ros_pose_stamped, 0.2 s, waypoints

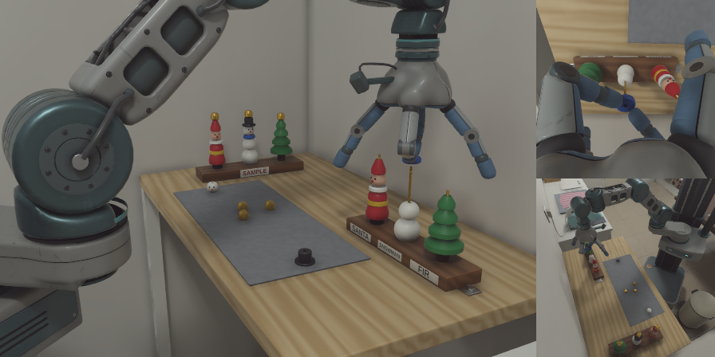R 505 -430 140, 0 0 -100, 100 10 0, 18, tips 0 -18 127, 107 0 151, 0 19 128, -107 0 150. Camera -289 -586 370, 85 43 -30, 44 -90 -2
pose: {position: {x: 0.5050, y: -0.4300, z: 0.1398}, orientation: {x: 0.672, y: 0.741, z: -0.002, w: 0.001}}
gripper: {position: 0.0183}
thumb: {thumb_x: 0.0000, thumb_y: -0.0185, thumb_z: 0.1271}
index: {index_x: 0.1073, index_y: 0.0000, index_z: 0.1505}
middle: {middle_x: 0.0000, middle_y: 0.0188, middle_z: 0.1279}
ring: {ring_x: -0.1071, ring_y: 0.0000, ring_z: 0.1503}

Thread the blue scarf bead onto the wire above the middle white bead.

pose: {position: {x: 0.5038, y: -0.4296, z: 0.1303}, orientation: {x: 0.668, y: 0.744, z: 0.002, w: 0.000}}
gripper: {position: 0.0036}
thumb: {thumb_x: 0.0000, thumb_y: -0.0167, thumb_z: 0.1256}
index: {index_x: 0.1080, index_y: 0.0000, index_z: 0.1501}
middle: {middle_x: 0.0000, middle_y: 0.0158, middle_z: 0.1257}
ring: {ring_x: -0.1068, ring_y: 0.0000, ring_z: 0.1505}
